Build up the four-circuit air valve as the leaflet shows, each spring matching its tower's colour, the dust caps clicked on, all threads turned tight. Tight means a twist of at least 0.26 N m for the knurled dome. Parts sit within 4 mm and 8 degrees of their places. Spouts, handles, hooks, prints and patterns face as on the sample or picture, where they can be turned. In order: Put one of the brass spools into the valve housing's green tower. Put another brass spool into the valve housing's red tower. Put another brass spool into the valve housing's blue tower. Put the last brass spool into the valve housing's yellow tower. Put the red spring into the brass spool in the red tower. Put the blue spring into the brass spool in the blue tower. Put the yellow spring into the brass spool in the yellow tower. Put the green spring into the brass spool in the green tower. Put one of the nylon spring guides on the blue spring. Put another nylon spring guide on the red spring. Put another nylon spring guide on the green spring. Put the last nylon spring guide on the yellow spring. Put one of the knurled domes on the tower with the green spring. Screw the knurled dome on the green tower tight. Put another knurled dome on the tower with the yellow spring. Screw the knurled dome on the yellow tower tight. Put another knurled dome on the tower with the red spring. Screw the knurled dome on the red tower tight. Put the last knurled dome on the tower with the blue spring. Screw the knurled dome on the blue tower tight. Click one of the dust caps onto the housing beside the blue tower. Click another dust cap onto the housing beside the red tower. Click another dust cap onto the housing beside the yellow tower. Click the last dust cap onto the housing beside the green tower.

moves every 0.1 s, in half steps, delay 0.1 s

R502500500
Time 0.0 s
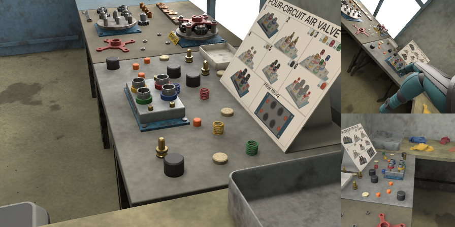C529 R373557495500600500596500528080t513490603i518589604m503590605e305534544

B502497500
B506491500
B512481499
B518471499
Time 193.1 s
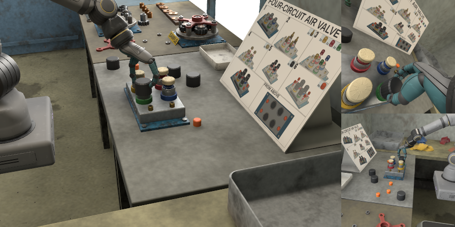C529 R479619500499600501588501452038t509512604i521561605m506564605e386540487

R498498491500560500500t512532491
R499498496500482500500t517532491i496485496m498479493
R496498497
Rt522533491
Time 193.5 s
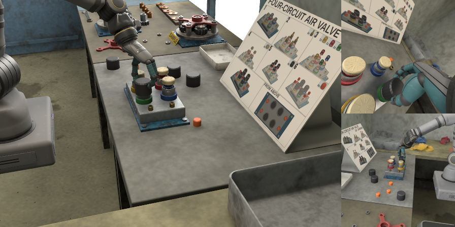C529 R479619500500600501573501431036t500513603i522558605m506564605e392540486

hold
hold
R498500498500500502500t510519497i498491498m499489497
R498500498500500500500t500502500i500499500m500499500
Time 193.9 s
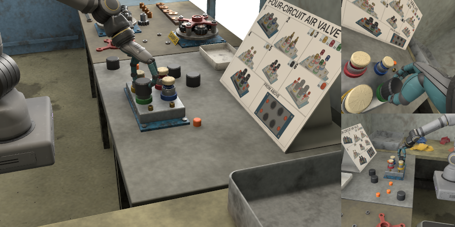C529 R479619500500600501582501443037t507512604i522560605m506564605e389540486

R498500498500500500500t499499500i500501500m500501500
Rt500499500i500501500m500501500
Rt501499500i499502500m500501500
Rt501498500i499502500m500502500
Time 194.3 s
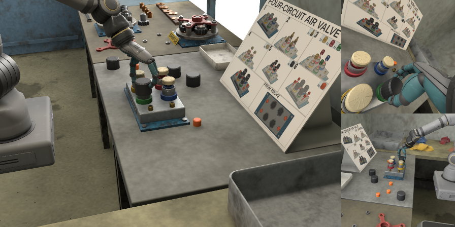C529 R479619500500600501583501444042t505510604i523562606m506567606e388540486

Rt503494500i499509500m500507500
Rt505494500i499512499m499509499
Rt505497500i499509499m499505499
Rt504500500i499503500m499500500
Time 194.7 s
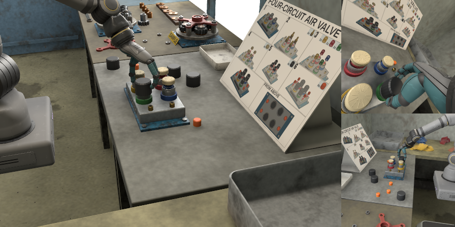C529 R478619500500600501583501444055t509505604i521572605m506574605e388540486

R502496500t502497500i499504500m500503500
R502490500t501495500i499505500m500505500
R502482502
R499470506i500502500m500502500
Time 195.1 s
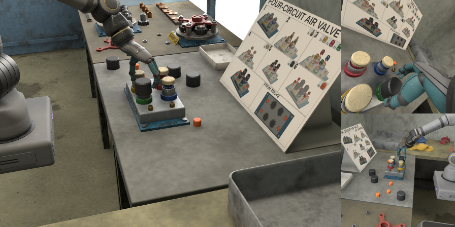C529 R478618500500600501582501443063t512502604i520578605m505578605e388540486

R492466519500494500500t501499500
R484468542500480500500
R475478566500462500500
R467488587500442500500
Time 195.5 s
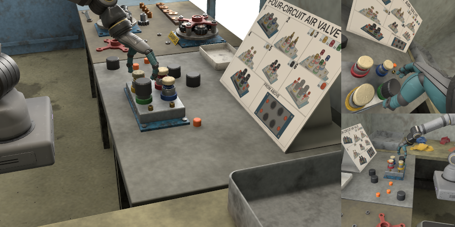C529 R477613504500600501586501449066t513500604i520579605m505579605e385540487

R461496598500428500500
R459502606500422500500
R459506608500418500500
R458508610502418500500
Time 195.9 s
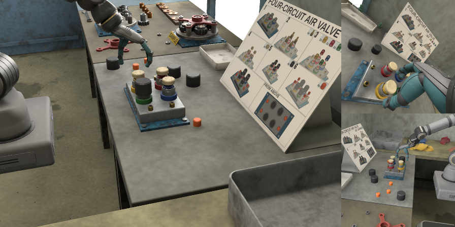C529 R470612521500600500599500487066t513500604i520579605m505579605e378540488

R458508610502418500500
R456510612502418500500
R456510612500418500500
R458510612500418500500
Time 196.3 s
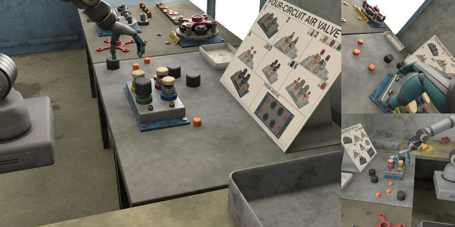C529 R462614540499600500594501535066t513500604i520579605m505579605e378540486

R458510610500416500500
R458510610502416500500
R458512610502416500500
R458514610502418500500
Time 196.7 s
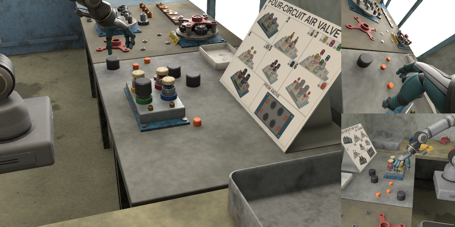C529 R455615559500600499566501575066t513500604i520579605m505579605e386540487

R459520608502418500500
R460528602502418500500
R466538589502416500500
R475546568502416500500
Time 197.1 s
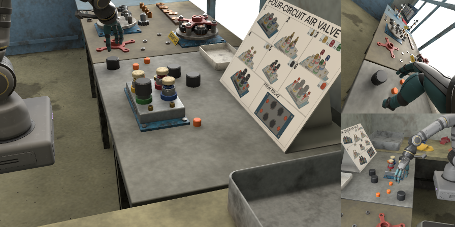C529 R448619577500600499524501597066t513500604i520579605m505579605e398542493

R483548546502424500500
R491544527502436500500
R496532511500454500500
R499520504500474500500
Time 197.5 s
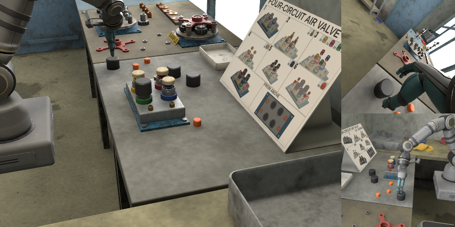C529 R445627585500600499481501598066t513500604i520579605m505579605e412548499

R500510500
hold
hold
hold
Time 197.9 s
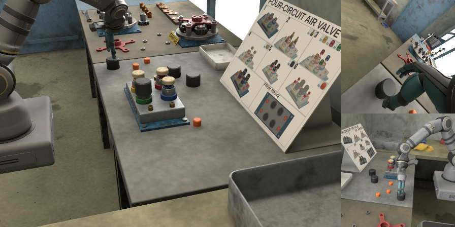C529 R445629585500600499474501597066t513500604i520579605m505579605e416551500

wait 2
R500510498t500506500i500494500m500495500
R500522498
R500530498t500506500i500494500m500495500
R500532498t500506500i500494500m500495500
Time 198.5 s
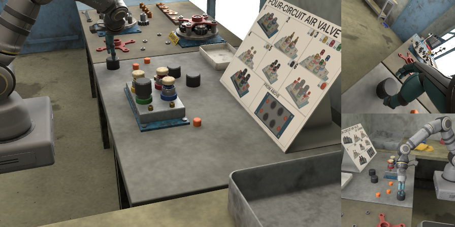C529 R445631585500600499474501597056t513505604i520574605m505574605e417551500

R500524498t500506500i500494500m500495500
R500518498t500505500i500495500m500495500
Rt500505500i500495500m500495500
Rt500504500i500495500m500495500
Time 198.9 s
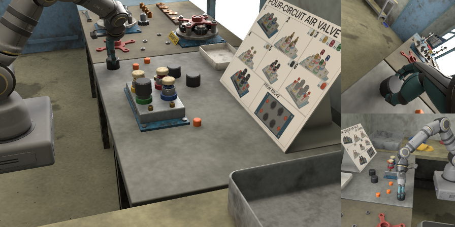C529 R445635585500600499474501597044t513511604i520567605m505569605e418553501

Rt500499500i500501500m500495500
Ri500501500m500498500
Rt500506500i500497500
Rt501513499i499494500m500497499
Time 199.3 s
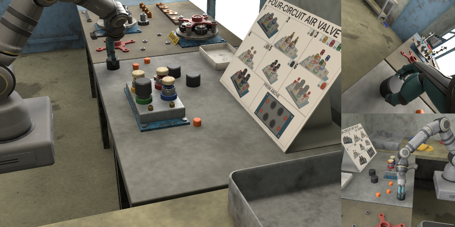C529 R445636585500600499474501597043t513510604i520567605m505565605e419553501

Rt501516498i499493499m500495498
Rt501514498i499493499m500494498
Rt501514498i499492499m500493499
Rm500493499
R500494498
R500488498
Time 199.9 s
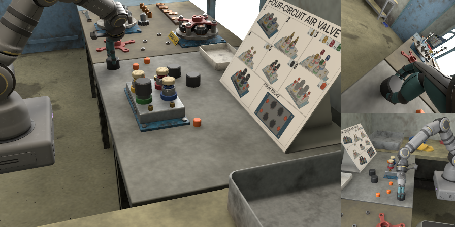C529 R445636585500600499474501597040t513513604i520565605m505565605e419553501

R503472496
R503450493500504500500
R510430478500508500500
R518414459500510500500
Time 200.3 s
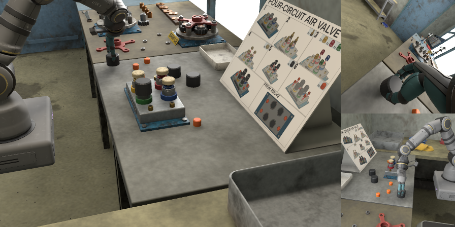C529 R445630585501600499475501597040t513513604i520565605m505565605e417551500

R527416432500512500500
R538426410500514500500
R545444393500516502500
R549460383500516502500
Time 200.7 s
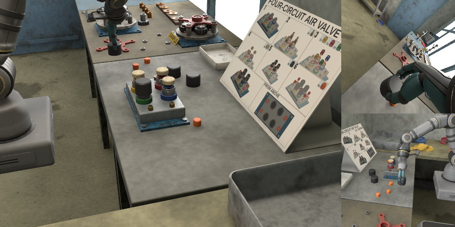C529 R450617573501600500482501598040t513513604i520565605m505565605e409545494

R550470377500514502500
R551476375500514500500
R553478376500514500500
R553478376500514500500
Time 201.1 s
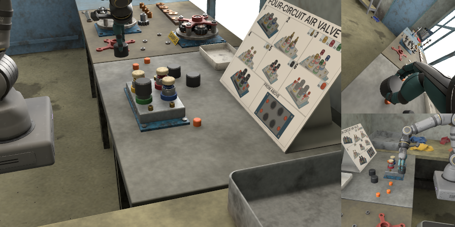C529 R458612553500600500491500600040t513513604i520565605m505565605e401542488

R553478376500514500500
R550480379500514500500
R548484387500516500500
R542488398500516502500
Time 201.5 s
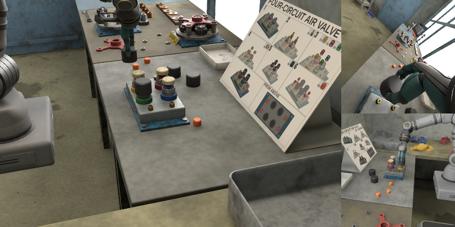C529 R467608532500600501500499600040t513513604i520565605m505565605e398541484

R534494417500514502500
R526500438498510502500t500514498
R518506459498508500500
R510508478
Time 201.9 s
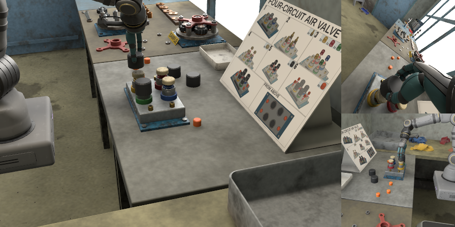C529 R472607518500600500507500600040t513513604i520565605m505565605e398541482

R506506489500502500500
hold
hold
hold
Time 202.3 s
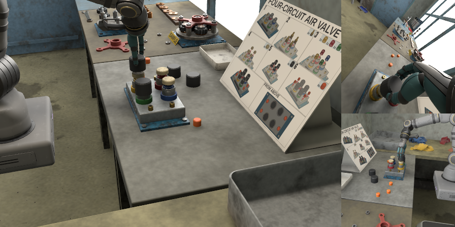C529 R473608516500600500509500600040t512513604i520565605m505565605e399541482

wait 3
R500500500
R500502500
R500504500
R502506500e502500511
R502506500500500502500e503500515
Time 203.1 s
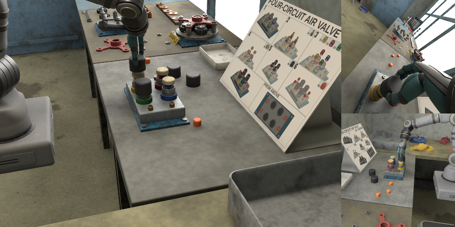C529 R473609516500600500509500600040t512513604i520565605m505565605e399541482

Re501500518
R502500500500500500500
Re497500514
R500498498
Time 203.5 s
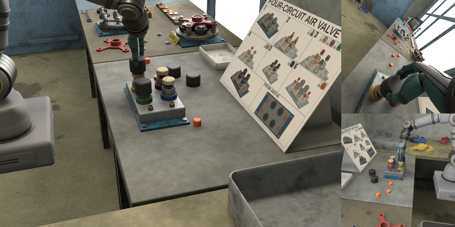C529 R473609517499600500509500600040t512513604i520565605m505565605e400541484

hold
R500498498
hold
hold
hold
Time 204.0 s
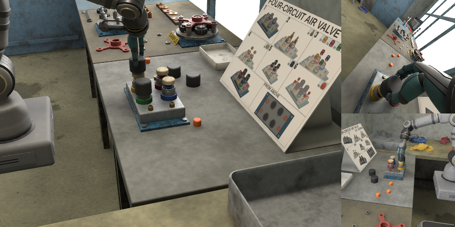C529 R473609517499600500509500600040t512513604i520565605m505565605e399541485

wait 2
R502500500
R502504500
R502508502
R500510500
R500512500
R500512500
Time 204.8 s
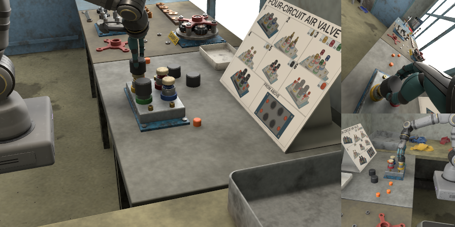C529 R473610517499600500508500600040t512513604i520565605m505565605e400541486

R500514500
R500514498
R500514498
R502512498
